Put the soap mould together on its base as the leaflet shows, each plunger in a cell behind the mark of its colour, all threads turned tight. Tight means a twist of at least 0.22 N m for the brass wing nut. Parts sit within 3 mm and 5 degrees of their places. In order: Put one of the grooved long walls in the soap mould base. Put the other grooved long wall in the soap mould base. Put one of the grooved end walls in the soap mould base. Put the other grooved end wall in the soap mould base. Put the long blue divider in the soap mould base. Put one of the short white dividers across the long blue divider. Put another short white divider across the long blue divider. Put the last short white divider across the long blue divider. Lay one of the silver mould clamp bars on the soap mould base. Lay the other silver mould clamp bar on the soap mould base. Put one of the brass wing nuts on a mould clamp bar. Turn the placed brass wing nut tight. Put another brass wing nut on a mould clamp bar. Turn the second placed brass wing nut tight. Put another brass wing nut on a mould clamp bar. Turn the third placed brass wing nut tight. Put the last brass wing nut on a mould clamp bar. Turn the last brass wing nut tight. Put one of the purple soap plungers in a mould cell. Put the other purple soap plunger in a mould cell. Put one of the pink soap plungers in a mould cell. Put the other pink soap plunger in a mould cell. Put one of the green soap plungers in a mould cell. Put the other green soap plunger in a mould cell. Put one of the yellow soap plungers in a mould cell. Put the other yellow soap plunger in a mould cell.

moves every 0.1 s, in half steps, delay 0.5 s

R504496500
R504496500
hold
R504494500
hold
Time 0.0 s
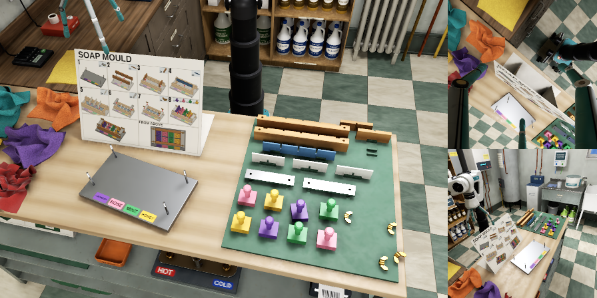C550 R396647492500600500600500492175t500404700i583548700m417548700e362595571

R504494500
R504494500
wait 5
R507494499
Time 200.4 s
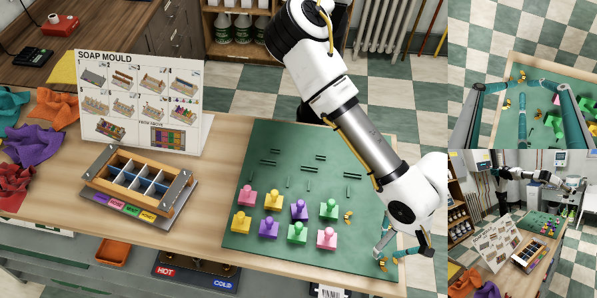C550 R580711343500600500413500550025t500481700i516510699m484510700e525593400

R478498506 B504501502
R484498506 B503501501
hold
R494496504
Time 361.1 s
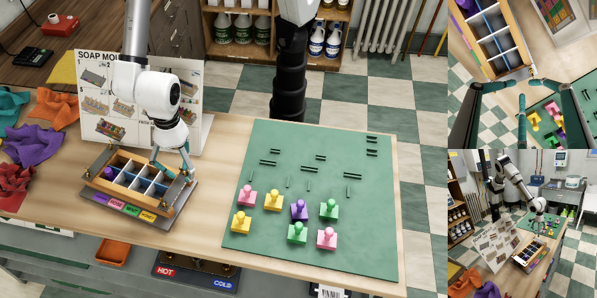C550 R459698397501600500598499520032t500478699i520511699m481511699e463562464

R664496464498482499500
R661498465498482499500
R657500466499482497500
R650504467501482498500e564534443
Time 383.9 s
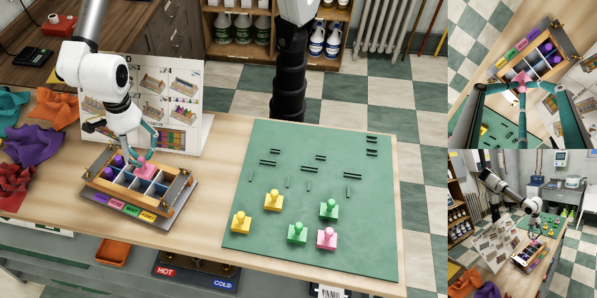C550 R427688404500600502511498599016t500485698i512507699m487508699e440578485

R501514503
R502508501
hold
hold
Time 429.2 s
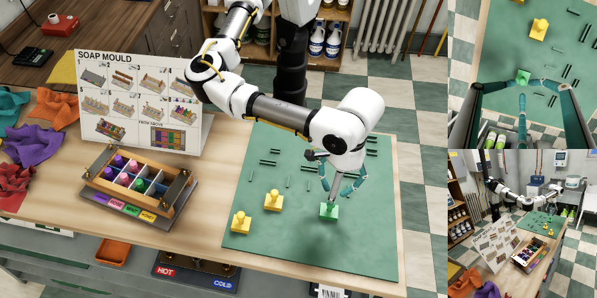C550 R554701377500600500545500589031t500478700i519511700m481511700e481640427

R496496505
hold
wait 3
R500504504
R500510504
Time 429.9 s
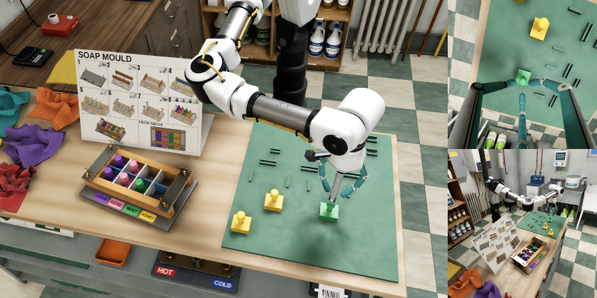C550 R554701377500600500545500589031t500478700i519511700m481511700e480640427

R500522504
R500532504
R500538504
R500538504
R500530504
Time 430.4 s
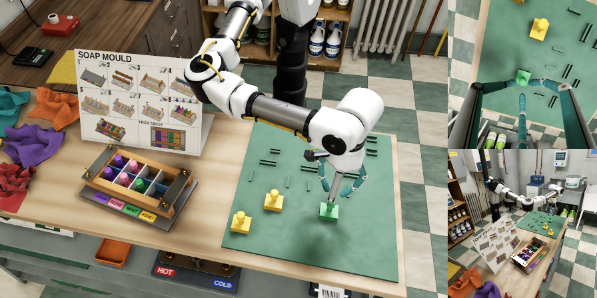C550 R554702377500600500545500589031t500478700i519511700m481511700e480640427

R501520503
R501510503
hold
R500500504
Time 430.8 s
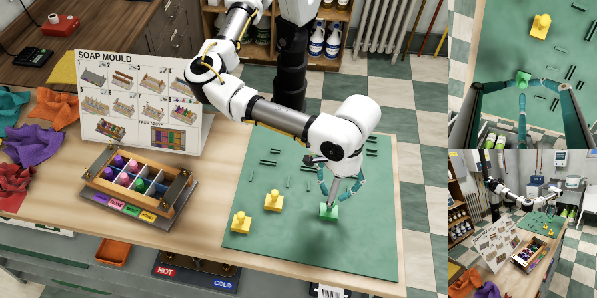C550 R554707378500600500545500589031t500478700i519511700m481511700e480641428

hold
hold
hold
Rt500506500i495497500m505497500
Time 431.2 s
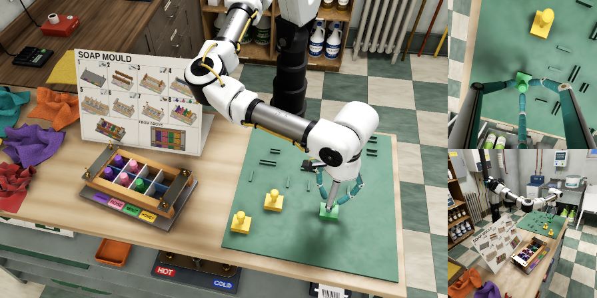C550 R554711378500600500545500589031t500478700i519511700m481511700e480642428

hold
Rt500506500i495497500m505497500
Rt500501500i499499500m501499500
Rt500508497i490494496m511494496
Rt500514495i483490493m518490493
Rt500516494i481489492m520489491
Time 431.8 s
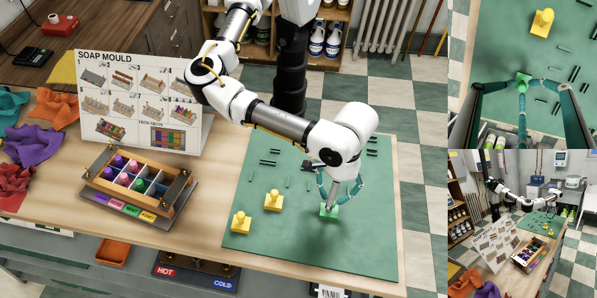C550 R554711378500600500545500589028t500480700i518510700m482510700e480642428

Ri481489492m520488492
Ri480489492m520488492
Ri479489491m520487491
Rt500515495m521487491
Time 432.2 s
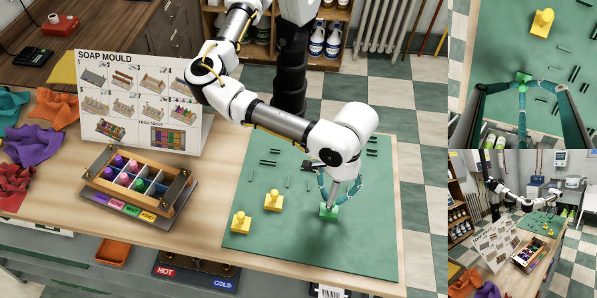C550 R554711378500600500545500589018t500485700i514508699m486508700e480642428

Ri478488490m521487490
Rt500516494m522487490
Ri478488490m523487490
Rt500517494i477487490m523486489
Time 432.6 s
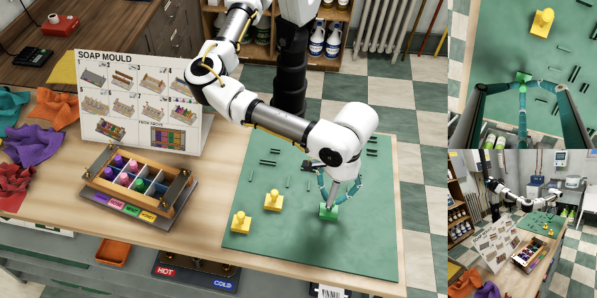C550 R554711378500600500545500589016t500486699i513507699m487508699e480642428

R501494503i476487490m524486489
R501486503i476487489m525485488
R501474503t500518493i475486489
R500458504m526485488
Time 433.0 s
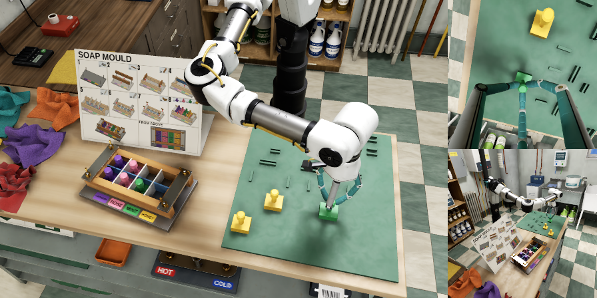C550 R554711378500600500545500589016t500486699i513507699m487508699e480642428

R500442504t500519493i474486488
R500426504m527484487
R496416505i473485488
R489414506
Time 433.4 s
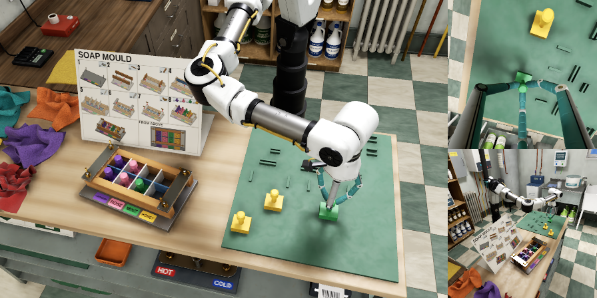C550 R554710378500600500545500589016t500487698i513507699m487508699e480642428

R469422511
R444436517502502501500
R415454526502504501500
R385470533500506500500
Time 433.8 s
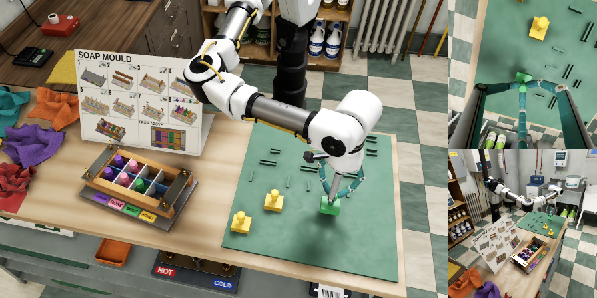C550 R554702378500600500545500589016t500487698i513508699m487508699e480640428

R362482540500506500500
R348488543500506500500
R343492545502506501500e387368604
R342494547502508501500e404368611
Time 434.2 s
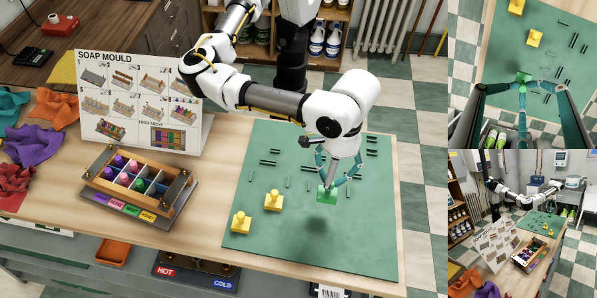C550 R548690379500600500546500589016t500487698i513507699m487508699e477636428

R340494546503508499500e420380614
R340496546503508499500e433394615
R339496545501508498500e445412611
R339496545501508498500e452430610
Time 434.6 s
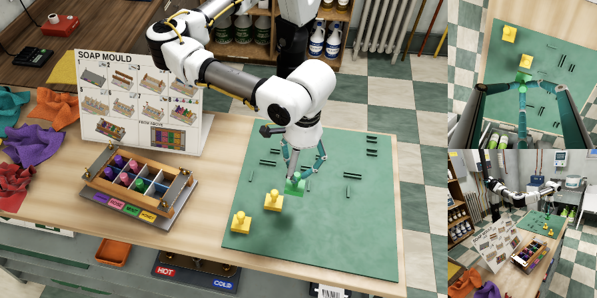C550 R527688385500600500548500587016t500487698i513507699m487508699e459623439

R339496545500508500500e459446604
R338496547502508501500e464462598
R338496547502508501500i473486487m528485486
R339496545
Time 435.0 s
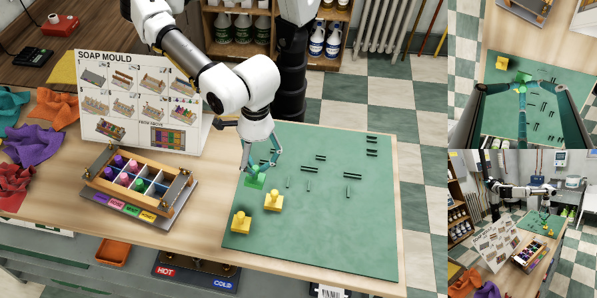C550 R502688392500600501552499585015t500487698i513507699m487508699e445602457

R340498546500506500500
R340498546500506500500e478502571
R347502545502508501500
R361508540
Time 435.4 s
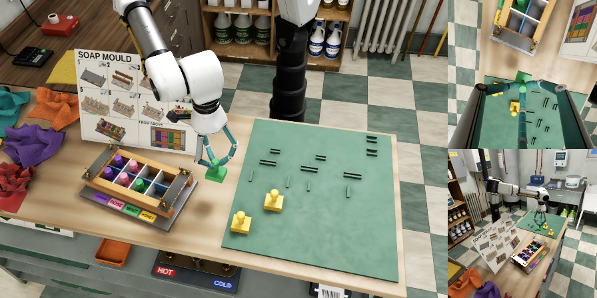C550 R476688398501600501556499583015t500487698i513508699m487508699e438592474

R385518535502506501500
R413526525
R442528518
R467528510
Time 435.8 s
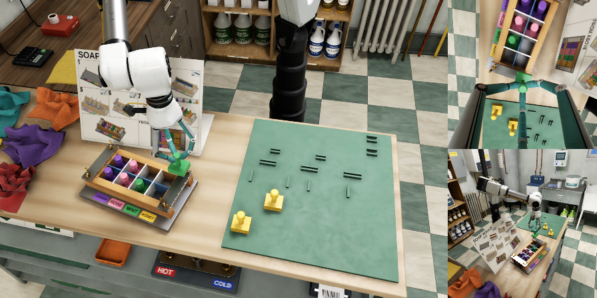C550 R450688405501600501558498581015t500487698i513508699m487508699e434588489

R487524505
R497518501
R502512501
hold
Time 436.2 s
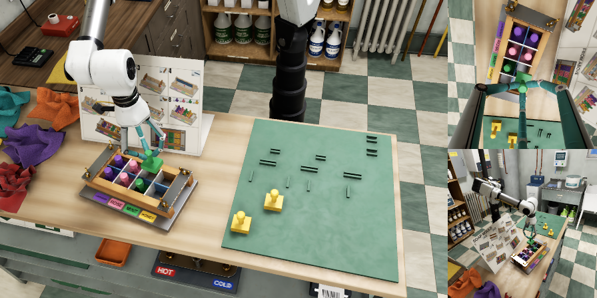C550 R432691411502600502561497579015t500487698i513508699m487508699e432590496

R504502502
hold
hold
hold
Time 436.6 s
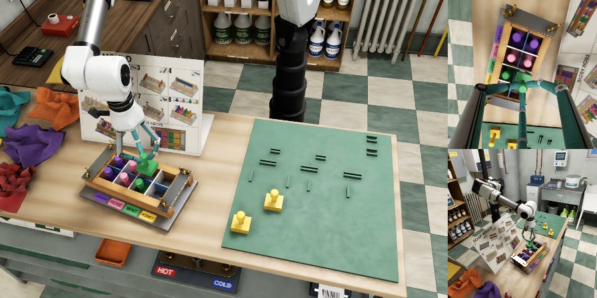C550 R429695411501600502561498579015t500487698i513508699m487508699e431592496

hold
hold
R504496500
R505496498
hold
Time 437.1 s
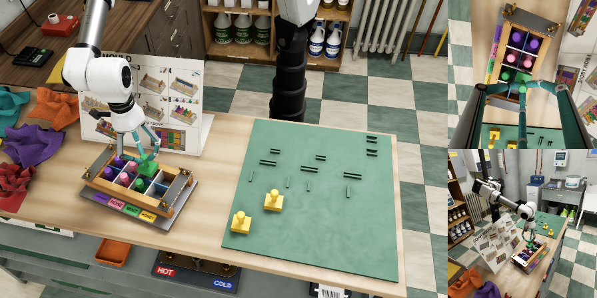C550 R429696411501600502561498579015t500487698i513508699m487508699e431592496

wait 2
R504498502t500518494i472487487
R504500502498502499500
R502504501
R502508501
R502510501
R502512501
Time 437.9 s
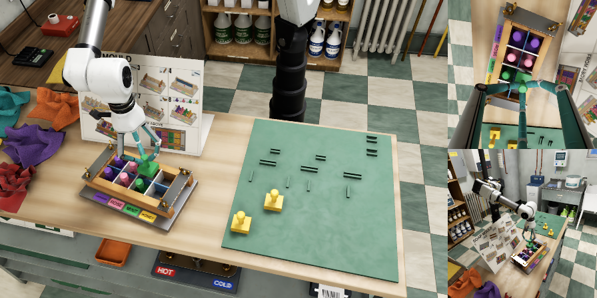C550 R429696411501600502561498579015t500487698i513508699m487508699e431592495

R502514501e495522487
R502514501
R504514502
R504512502
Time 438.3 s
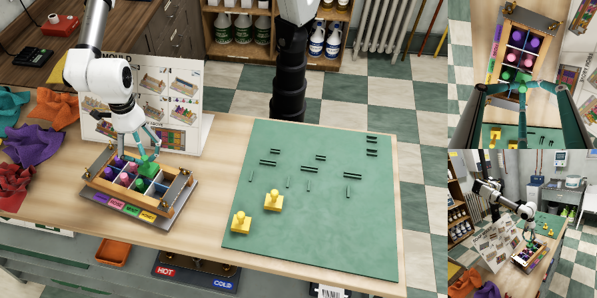C550 R429696411502600501562498579016t500487698i512508699m487508699e431592495

R504512502
R504512502
R502514501
R502514501
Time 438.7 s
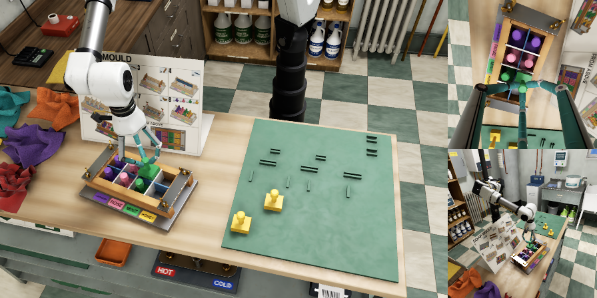C550 R429699411502600501562498579016t500487698i512508699m487508699e431594495

R502512501
R504512502
R504512502
R504514502
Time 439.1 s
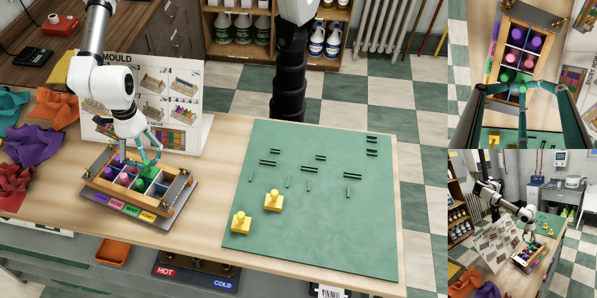C550 R429701411502600501562498579016t500487698i512508699m487508699e430595495

R504514502t500517494i472486487m529486486
R502512501
R502512501
R502512501
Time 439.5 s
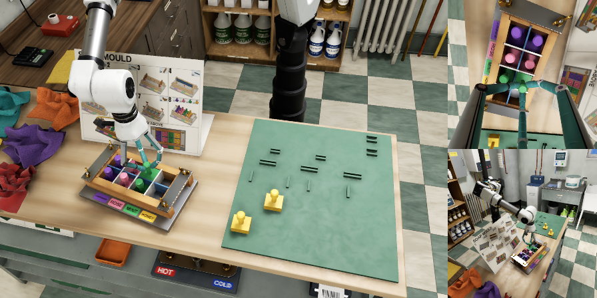C550 R429704411502600501562498579016t500487698i512508699m487508699e430596494

R504512502
R504512502
R504510502
hold
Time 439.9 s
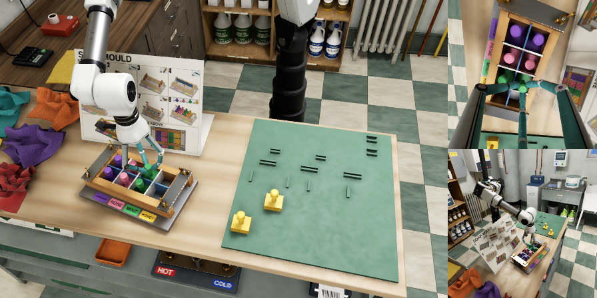C550 R429707411502600501562498579016t500487698i513508699m488508699e430597493

R502496501
hold
hold
hold
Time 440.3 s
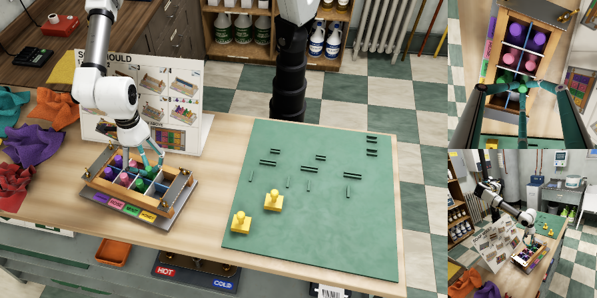C550 R429709411502600501562498579015t500487698i513508699m488508699e430598492

hold
hold
Rt500509497i485493494m515492494
Rt500499500i500500501m500500501
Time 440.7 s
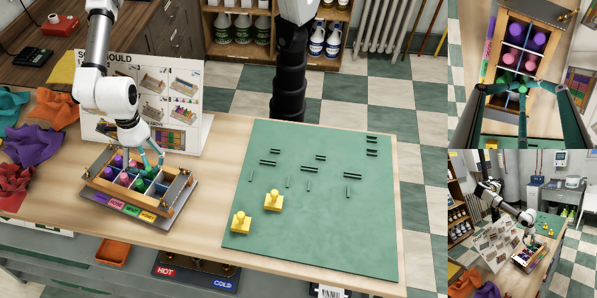C550 R429709411502600501562498579015t500487698i513507699m488508699e430598492

Ri501500500m499500500
R504498502t500499500i501501500m499501500
Rt500498500i501501499m499501499
Rt500498500i502501500m498501500
Rt500495500i504502500m496502500
hold
Rt500496500
Rt500498500m499500500
Rt500499501
hold
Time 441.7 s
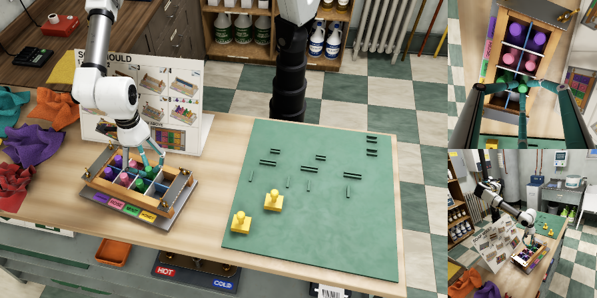C550 R429709411502600501562498579022t500483699i516509699m485510699e430597492

R502496501
R502494501
R503484499
R504472500
R513460495
R529452489
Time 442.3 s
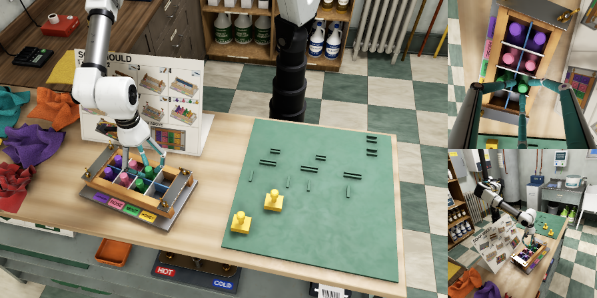C550 R429709411502600501562498579031t500478700i519511699m481511699e430597492

R553452473
R580460456
R605472439e517508431
R628484427e522518414
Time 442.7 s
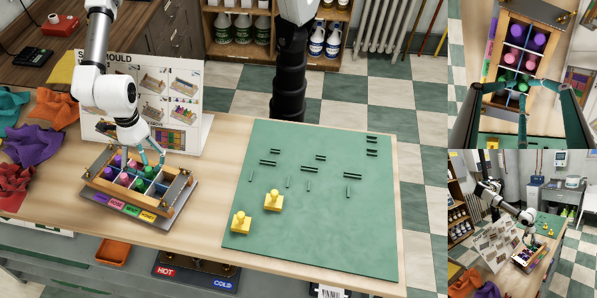C550 R429706411502600501562498579031t500478700i519511699m481511699e430597493

R641492417499500502500e528526401
R649496414e534534393
R651496413e540542389
R651498413497500501500e544552388
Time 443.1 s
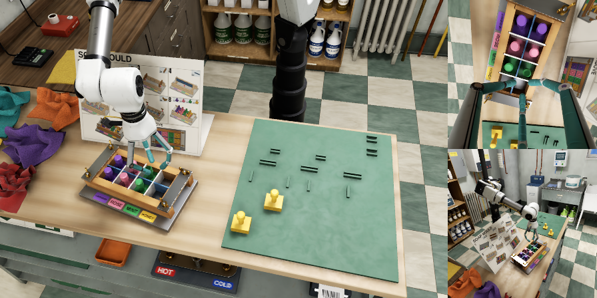C550 R437700406502600501562498579031t500478700i519511699m481511699e432594491

R648498416e548564390
R644502421
R627504429
R607510440
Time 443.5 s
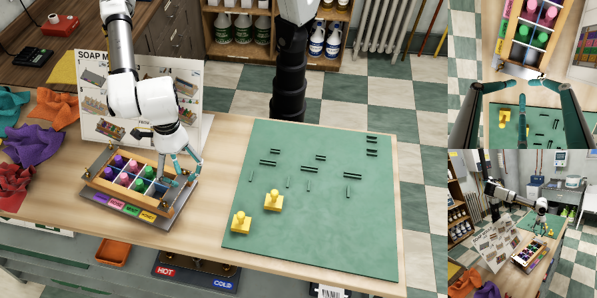C550 R459698393501600501562499579031t500478700i519511699m481511699e435596477

R577512457
R551512474
R527508488
hold
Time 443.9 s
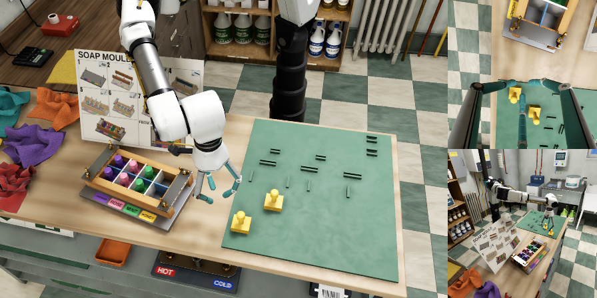C550 R482699379500600500561499579031t500478700i519511699m481511699e442604460

hold
hold
hold
hold
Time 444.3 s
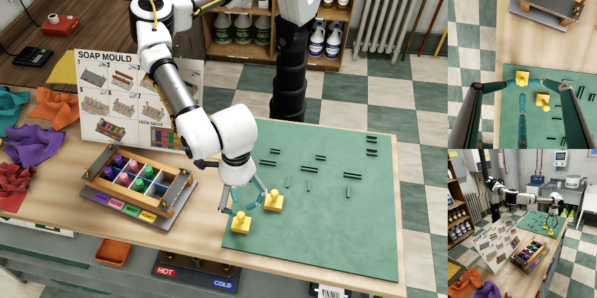C550 R494701371500600500562499579031t500478700i519511699m481511699e449613449

hold
R500496504
R498496506
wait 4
R500502504
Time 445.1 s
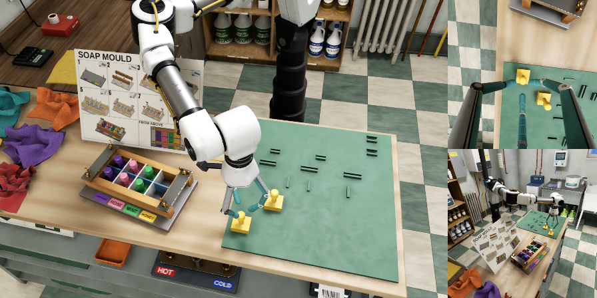C550 R495702371500600500562500579031t500478700i519511699m481511699e450614448

R498510506
R498522506
R496532505
R498536506499500502500
R498538506
R498530504
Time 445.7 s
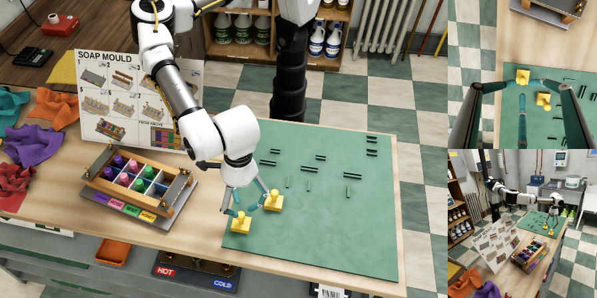C550 R495702371500600500562500579031t500478700i519511699m481511699e450614448

R499520502
R501510503
hold
hold
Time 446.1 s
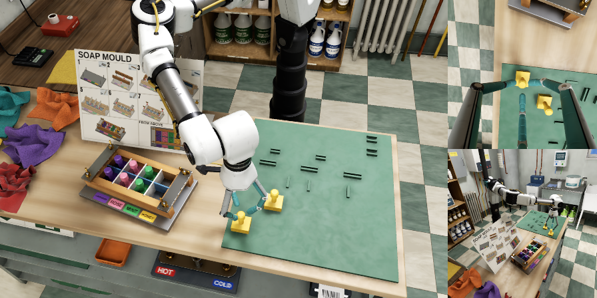C550 R494706371500600500562500579031t500478700i519511699m481511699e450614448

hold
hold
hold
Rt500505500i496498500m504497500
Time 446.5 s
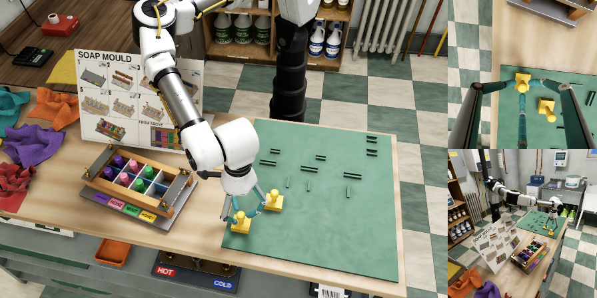C550 R494711371500600500562500579031t500478700i519511699m481511699e451615447

Ri492495500m508495500
Rt500505500i497498500m504498500
Rt500505500i496498500m504498500
Rt500505498i495497498m506497498
Rt500512495i484491493m516490493
Rt500519492i474485488m526485488
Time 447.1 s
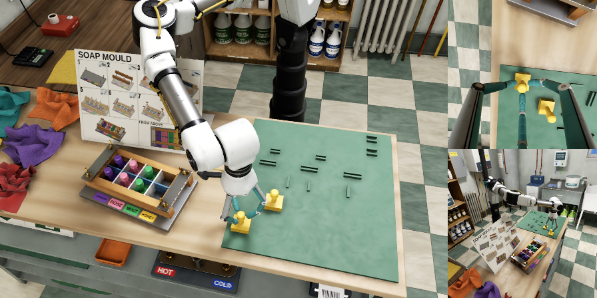C550 R494711372500600500562500579025t500481700i517510699m484509699e451615447

Rt500520492i473484487m527484487
Ri474484488
Rt500519493
hold
hold
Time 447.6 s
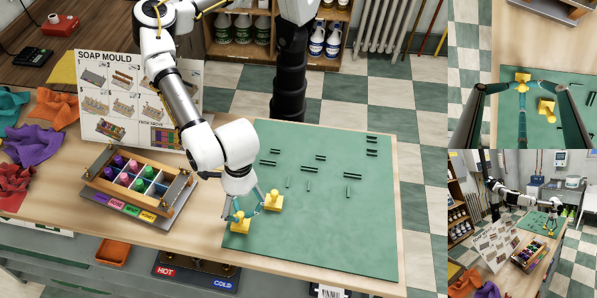C550 R494711372500600500562500579017t500485699i513508699m487507699e451615447

R500490504
R500482504
R499466502
R499450502
R501432503
R500420504
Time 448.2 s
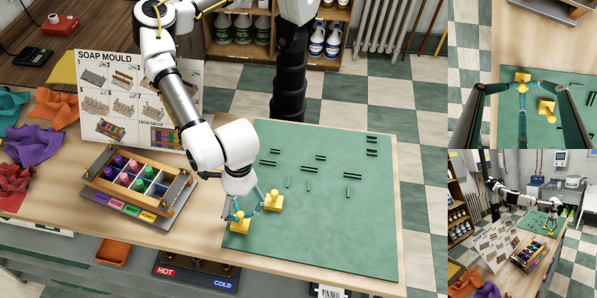C550 R494711372500600500562500579016t500486698i512508698m488507699e451615447

R494414508
R482418512500502500500
R459430519501504498500
R433444528501506498500m527485487e471472542
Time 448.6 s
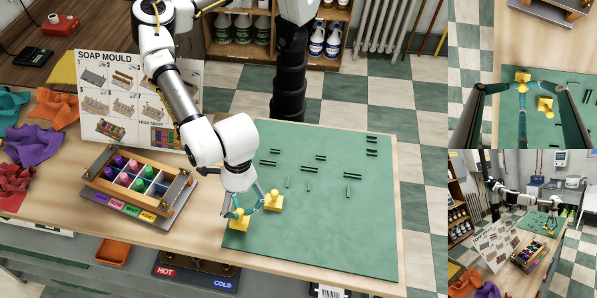C550 R494706371500600500562501579016t500486698i512508698m488507699e450614448

R404460541501508498500
R380476550501512498500
R362486558503514499500
R351492562503514499500
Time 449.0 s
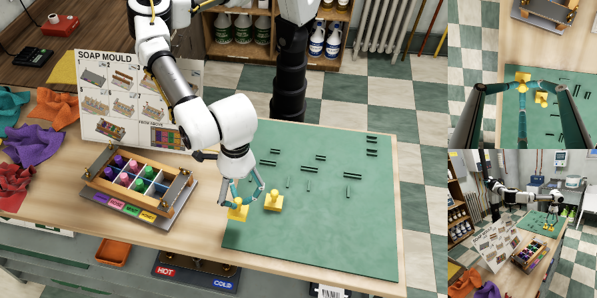C550 R492694372500600500562501578016t500486698i512508698m488507699e449611450

R347496562503514499500e465466581
R347498562500514500500e467480575
R359504559500514500500
R375512552500512500500
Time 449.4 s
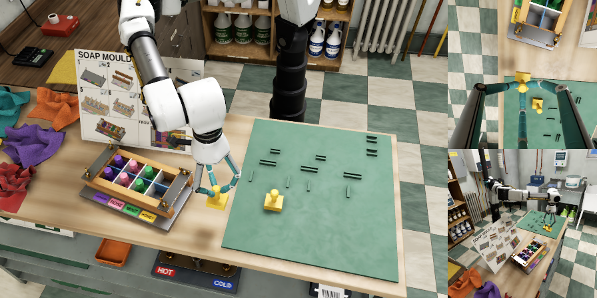C550 R477688378501600500566500575016t500486698i513508699m488507699e443605459

R404522541502510501500
R430528531
R460530517
R480528511500502500500
